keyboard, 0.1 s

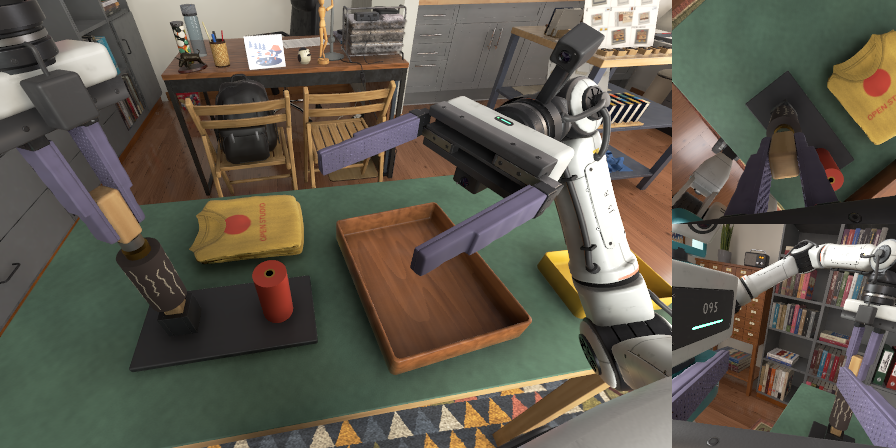R 31 161 201, -86 7 -51, -51 -4 86, 128. L -247 233 252, 0 100 0, 34 0 94, 25. Base. Head -22 43. Camera 472, 0 69 73, 100 0 0

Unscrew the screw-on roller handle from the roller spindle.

L> q10 z17
